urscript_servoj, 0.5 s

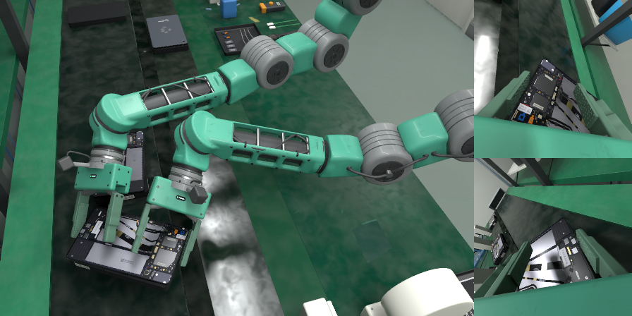R joints 7 26 53 16 72 -72 163, 756 -165 106, 61 62 -50, 46 -79 -41, 83. L joints -38 47 0 55 97 97 68, 673 -54 100, 72 44 -54, 68 -61 40, 83. Torso joints 155. Base. Camera 794 328 781, -42 -53 -74, -79 61 1
servoj([0.1272, 0.4521, 0.9170, 0.2795, 1.2513, -1.2524, 2.8527]) # right
rq_move(51) # right
servoj([-0.6708, 0.8225, 0.0010, 0.9671, 1.6946, 1.6880, 1.1795]) # left
rq_move(50) # left
set_torso([0.155])
set_base([0.000, 0.000, 0.0000])

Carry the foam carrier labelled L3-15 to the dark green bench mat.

servoj([0.1196, 0.4405, 0.9265, 0.2784, 1.2625, -1.2609, 2.8696]) # right
rq_move(60) # right
servoj([-0.6741, 0.8262, 0.0007, 0.9669, 1.6982, 1.6770, 1.1994]) # left
rq_move(59) # left
set_base([-0.040, 0.013, -0.0756])
